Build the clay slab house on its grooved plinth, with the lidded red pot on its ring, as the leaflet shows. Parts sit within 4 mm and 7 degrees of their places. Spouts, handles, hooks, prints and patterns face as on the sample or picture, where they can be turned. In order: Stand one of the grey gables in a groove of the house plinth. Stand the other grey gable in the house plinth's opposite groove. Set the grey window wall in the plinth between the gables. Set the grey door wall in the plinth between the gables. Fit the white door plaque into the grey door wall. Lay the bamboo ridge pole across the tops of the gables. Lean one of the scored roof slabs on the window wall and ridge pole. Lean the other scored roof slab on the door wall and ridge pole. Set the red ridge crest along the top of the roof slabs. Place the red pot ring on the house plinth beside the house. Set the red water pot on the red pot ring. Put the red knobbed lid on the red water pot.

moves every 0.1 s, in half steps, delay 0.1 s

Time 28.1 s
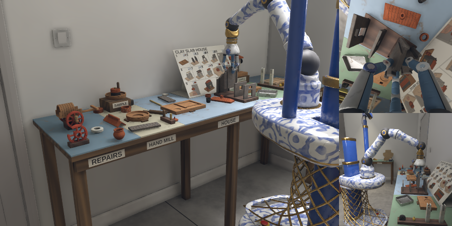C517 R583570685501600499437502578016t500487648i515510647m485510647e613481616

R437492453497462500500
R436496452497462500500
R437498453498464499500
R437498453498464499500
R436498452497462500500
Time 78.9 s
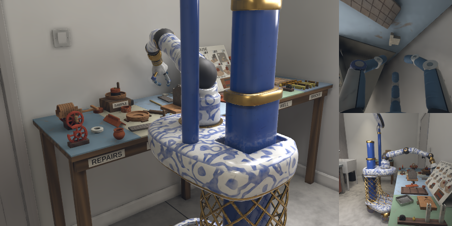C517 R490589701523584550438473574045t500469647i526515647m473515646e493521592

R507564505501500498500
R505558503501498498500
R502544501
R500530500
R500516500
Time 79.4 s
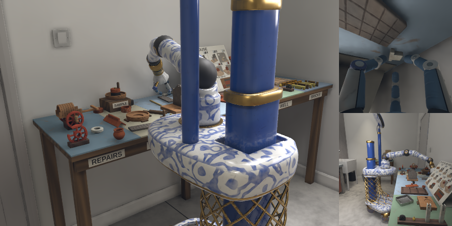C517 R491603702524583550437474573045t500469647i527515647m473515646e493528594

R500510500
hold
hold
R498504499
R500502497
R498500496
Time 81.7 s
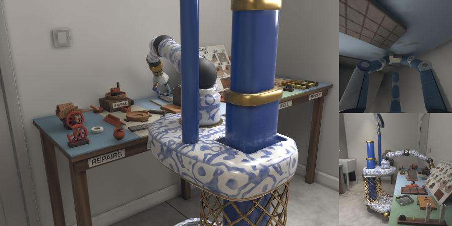C517 R491603701524583550437473573035t500476648i519510647m473515646e492528594

Rt500488499i508505500
Rt500490498i506505499
Rt500492497i505506499
Rt500489498i505505500
Rt500490500i502501501
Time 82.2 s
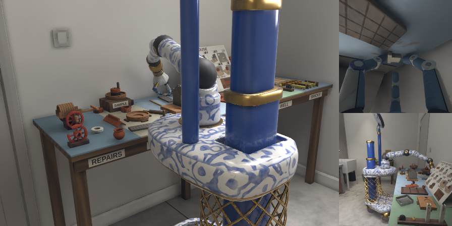C517 R491604701524583550437474573045t500467646i524514646m473515646e492528594

Rt500494503
Rt500499504i499499501
Ri499499500
Ri499499500
hold
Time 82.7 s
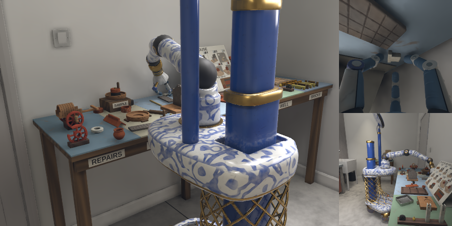C517 R490603701524583550437474573049t500462648i526515647m473515646e492527594

hold
R503504502502498501500
R503502502502494501500
R505500503502494501500
R506500502500494500500
R504498501500494500500
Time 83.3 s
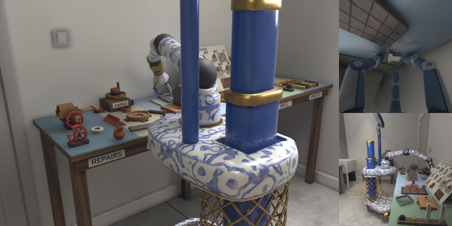C517 R491603701522583551435474572049t500462649i525514647m473515646e493526593

R504498501500494500500
R503502502502496501500t500498501
R502506501
R500510500
R499512502
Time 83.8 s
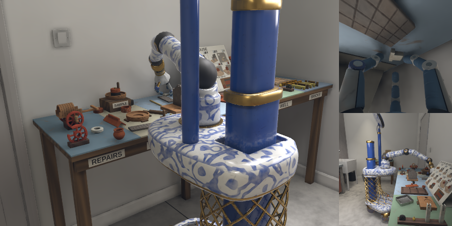C517 R492603701520583552433473569049t500461649i525514647m473515646e494524593

R499512502
hold
hold
R499504502t500509497i501501500m501500500
R500498500t500511496
R500494500t500511496
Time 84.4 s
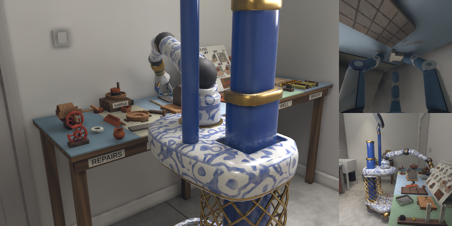C517 R492603701521583551433474569048t500464649i525514647m473515646e493525593

Rt500502499
Rt500498501
hold
Rt500498501
R499504502
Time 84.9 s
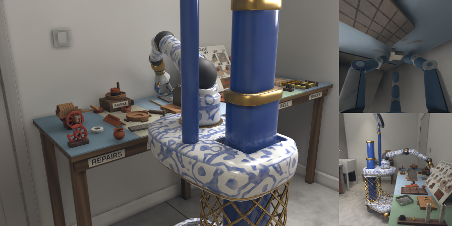C517 R492602701520583552433473569043t500471646i526515647m474515646e494523593

R498508506501498498500
R499510504
R499506502500500500500
R500502500
hold
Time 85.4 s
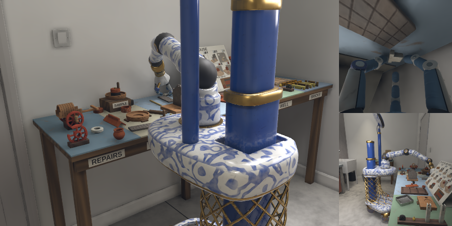C517 R491604702520583552432473569044t500470647i526515647m474515646e494525594

hold
Rt500509500i492496500
Rt500512500
hold
Rt500507499i494496499
Rt500505499i491492497
Ri490489496
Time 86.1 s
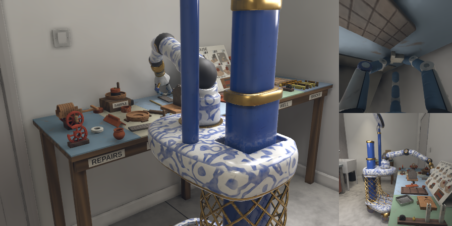C517 R492604702520583552432473569035t500479648i521515648m474515646e494525594

Ri490486495
Ri490484493
Ri491483493
hold
hold
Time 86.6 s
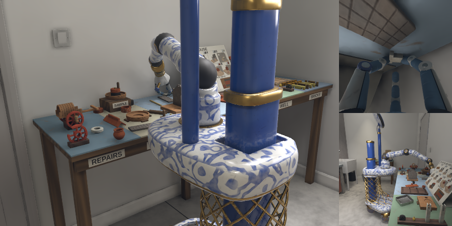C517 R492604702520583552432473569035t500477649i520511648m474515646e494525594

R500478500
R500450497
R495424487
R486420468500498500500
R473444437500496500500
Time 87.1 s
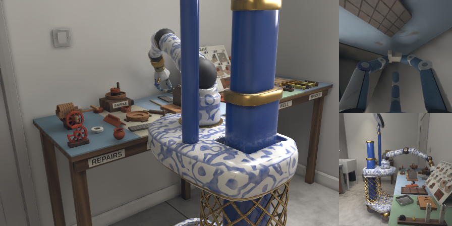C517 R491595701520583552432473568036t500475649i522509647m474515646e494519592

R462474412498496499500
R457492398498496499500
R456500396498494499500
R457502394497494500500
R456500396497496500500
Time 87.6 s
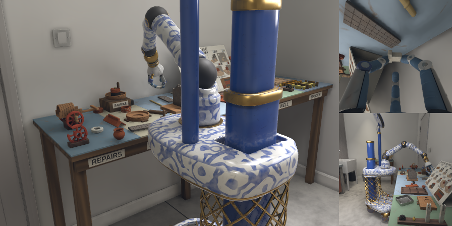C517 R482587679518583554429473565036t500475649i522508647m474515646e485497575

R455500394498496499500
R455502394498496499500
R456506396498496499500
R457514401497496500500
R469534426497496500500
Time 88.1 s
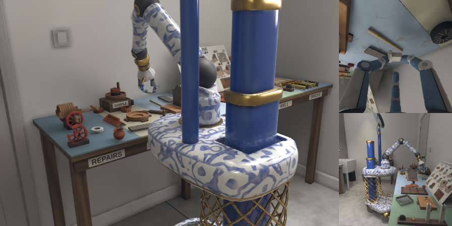C517 R472588651515583554426473562036t500475649i522508647m474515646e478486555

R481550457498498499500
R493546483
R496530495
R501518498
R500512500
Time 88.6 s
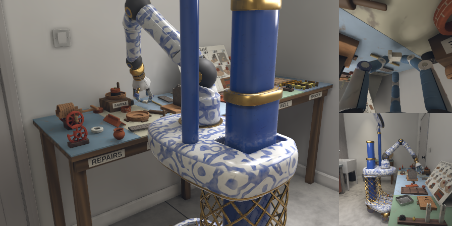C517 R467597640514583554425474561036t500475649i522508647m474515646e471489549

hold
hold
hold
R499504502500504500500
R500508503500508500500
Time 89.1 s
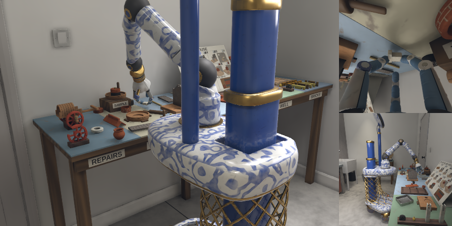C517 R467599640514583553425474561036t500475649i522508647m474515646e470490549

R500510503500510500500
R500508503500510500500
R500508503500510500500
R500508503500508500500
R500510503500506500500
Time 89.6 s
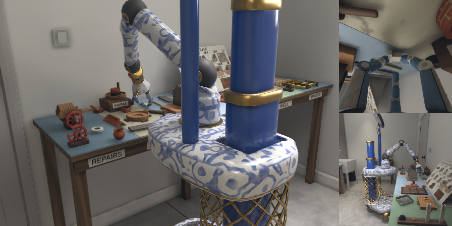C517 R467601641519583552431474568036t500475649i522508647m474515646e467493550

R499512502502504501500
R500510500
R500506500
R500504500
hold
hold
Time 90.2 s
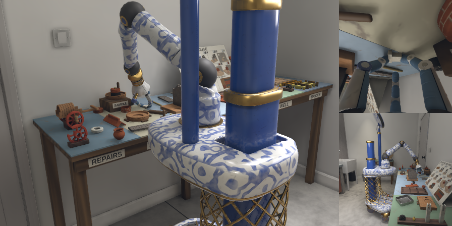C517 R467603641520583552433473569036t500476649i522509647m474515646e465495551

R500502500t500504499i498501500
R500500500t500499500i499500500
Ri501500500m499501500
Rt500498500i502498499m498501500
Rt500497500i502499499m497502500
Rt500496500i502500500m497502500
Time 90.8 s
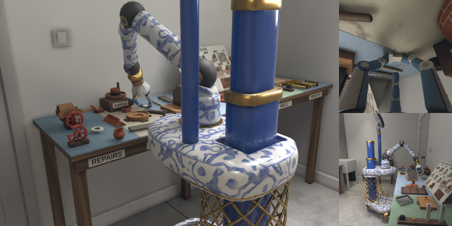C517 R467603641520583552433473569038t500475649i523511648m473516646e465495551

Rt500490499i506504499m494503500
Rt500491498i505505499m496502500
Ri503504499m499500500
Rt500494499i501503500m500499500
Rt500490499i505504500m495503500
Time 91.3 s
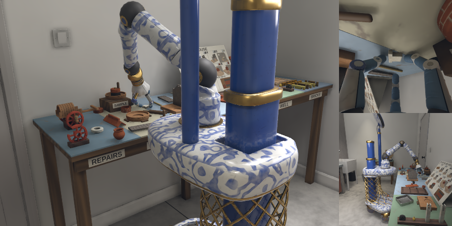C517 R467603641520583552433473569052t500467646i528515647m468519646e465495551

Rt500488499i506504500m495503500
Rm497502500
R500500500t500492500i504502500m501499500
Rt500498501i498499499m504498499
R500500500t500510499i487492496m514492496
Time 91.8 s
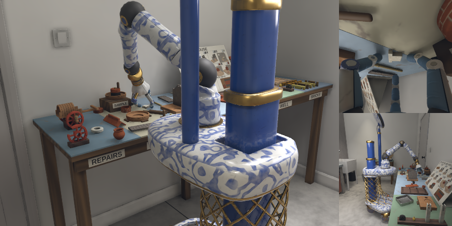C517 R467603641520583552433473569064t500458645i533519646m464520646e466495551

R502490501t500520497i476486491m524486492
R502474501t500501502i505503502m497502502
R501448498m489506504e517472483
R500424500498500499500m486508504e526460477
R500430500494490498500i506504501
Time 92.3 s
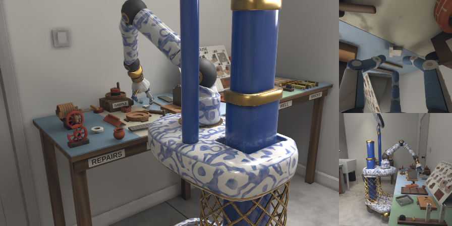C517 R467597641520583552433473569050t500464646i527516646m472516646e468492549

R502452501490478498500
R502474501488472496500
R502490501488470496500
R501498498488468496500
R501500498488466499500
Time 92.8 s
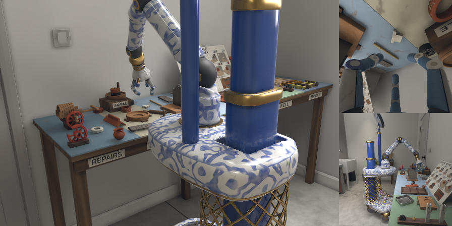C517 R467587641513587548420480557061t500461647i533519647m466519647e479482550

R503500500488466499500
R502500501490466500500
R500500500491466499500
R501500498493466500500
R501500498492466501500
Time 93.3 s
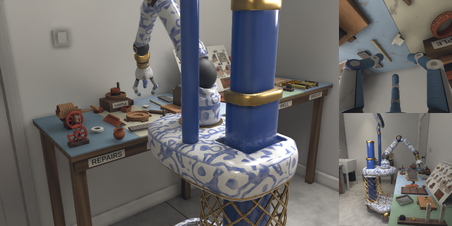C517 R467587640501591541406486532061t500461647i533520647m466519647e491478557

R503500500492466501500
R502500501494466501500
R500500500496466502500
R501500498496466502500
R503500500496466502500
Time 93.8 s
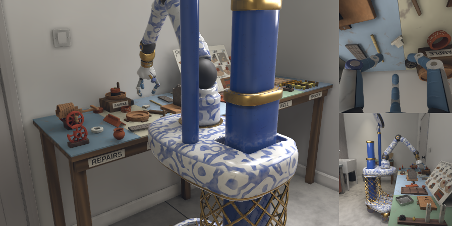C517 R467587640488593534401487502061t500461647i533520647m466519647e503477562

R503500500498466503500
R503502500499466504500
R501502498499464504500
R500500500499464504500
R502500501501466506500
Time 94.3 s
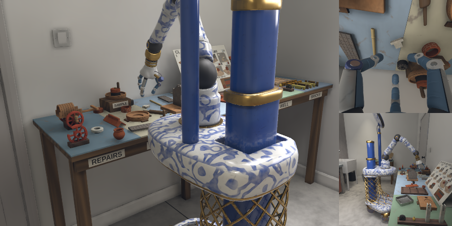C517 R467588639476594526406484471061t500461647i533520647m466519647e514479568

R503502500503466507500
R503502500503470507500
R500502500501476506500
R500506500502484504500
R500510500500490503500
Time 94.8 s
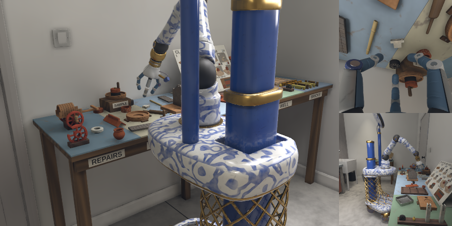C517 R466588639465592519418480446061t500461647i533520647m466519647e525482573

R500510500
R500510500
hold
hold
hold
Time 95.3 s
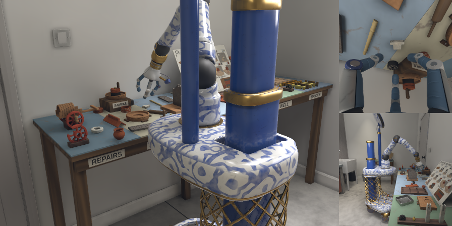C517 R466591639463591518421479442061t500461647i533520647m466519647e527484575

R500524497500496500500
R497548493500494500500
R496558495500496503500
R498552496
R501538498500498500500
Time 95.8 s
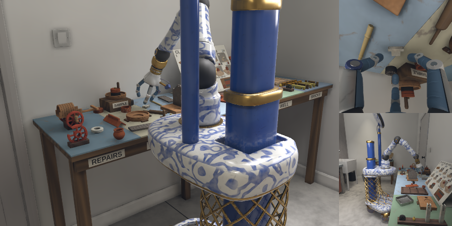C517 R466599638462591517423479440061t500461647i533520647m466519647e527488579

R501526498
R500514500
R500510500
hold
R498508499i501499500
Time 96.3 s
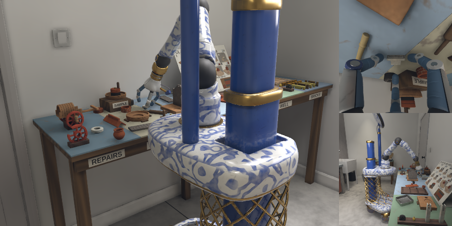C517 R466604638462591517423479439061t500462646i533520646m466519647e527491582

hold
hold
R498506499i501498500
R497504500499498502500t500498501
R497502500
Ri502498501
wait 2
Rt500515499i490495500m485509500
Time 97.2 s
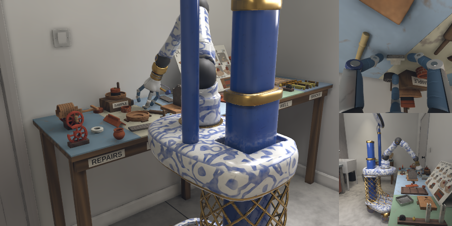C517 R466604638462591516424479439061t500461647i534519647m466519647e527491582

Rm485509501
Ri492496500m485509500
R499500502t500506499m486508499
Rm489507499
Rt500504500i497495500m491505500
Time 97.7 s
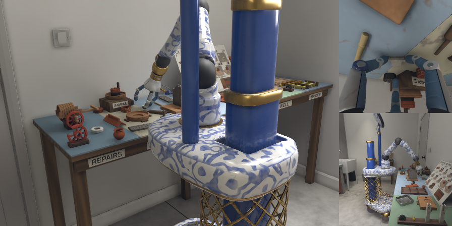C517 R466604638462591516424479438063t500472647i527518647m449530647e527491582

Rm494503500
hold
Rt500505499
Ri498495499
hold
hold
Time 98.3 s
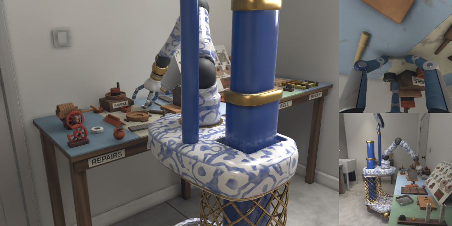C517 R466604638462591516424479438071t500473648i527518648m439535647e527491582

R500474500
R501444498
R513416495500502500500
R529406491498506499500
R554414482498512499500
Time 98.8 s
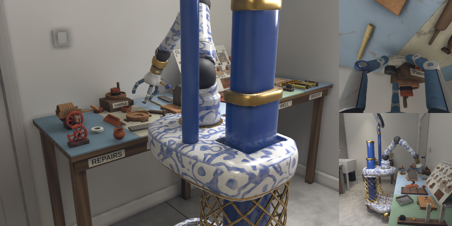C517 R467594638462591516424479439071t500473648i529518648m439535647e529486577

R577428474498516499500
R591438471498520499500
R595442469500520497500
R596448468500520497500
R599452467498522499500
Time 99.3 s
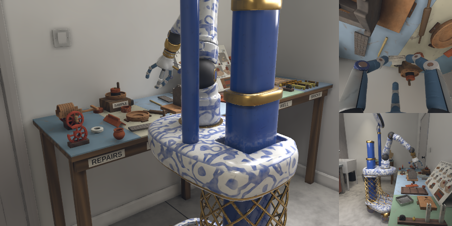C517 R486575632466591522415480451071t500473648i529518648m439535647e536472557

R604468468500524500500
R606488467500524500500
R609504467500524500500
R606520467500522500500
R597544470500520500500
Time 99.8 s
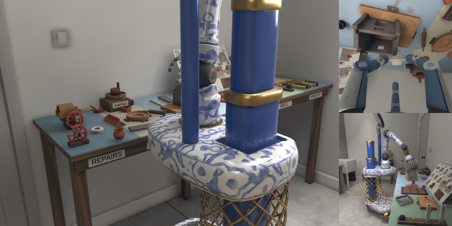C517 R513569624471591529407480470071t500473648i529518648m439535647e537465539

R582564474500518500500
R556570483500512500500
R530564492500508500500
R506544502
R493522510
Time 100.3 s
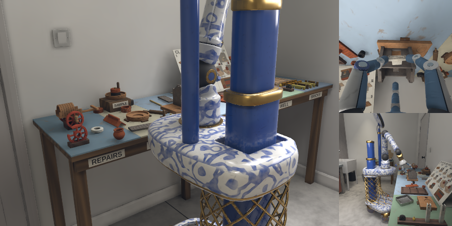C517 R531584619474591533404479483071t500473648i529518648m439535647e547468542

R492506511
R494500508
R498500503
hold
hold
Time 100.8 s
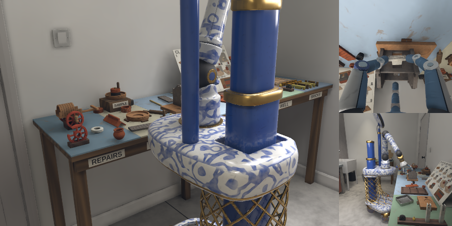C517 R530587621475591533404479484071t500473648i529518648m439535647e548469545

hold
R496498502500502503500
R495496504502504504500
R494496508502504504500
R493498510502502504500
R492500511
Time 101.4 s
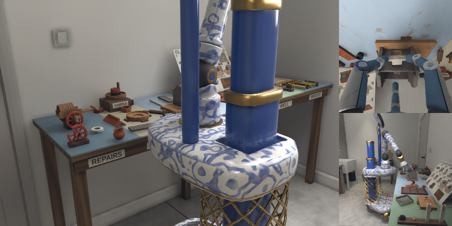C517 R529586622473590534404477485071t500473648i529518648m439535647e549469545

R491500513
R487498515
R486498517
R491500513
R496500509
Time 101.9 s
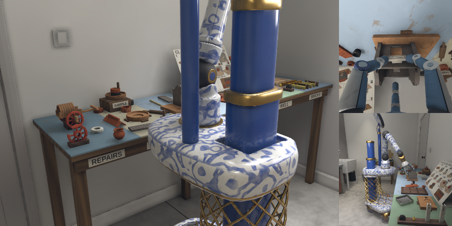C517 R526586625472590535404476486071t500474648i529518648m439535647e548470548

hold
hold
hold
Rt500486499i506503500
Rt500488499i509505500
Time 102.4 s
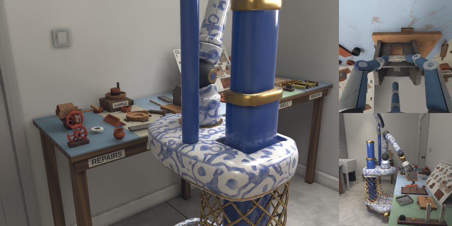C517 R526586626473590535404476486071t500473648i529518648m439535647e548471549

Rt500488498i511507500
Rt500492499i503502499
Rt500496500i498498499
Rt500500501i495497500
hold
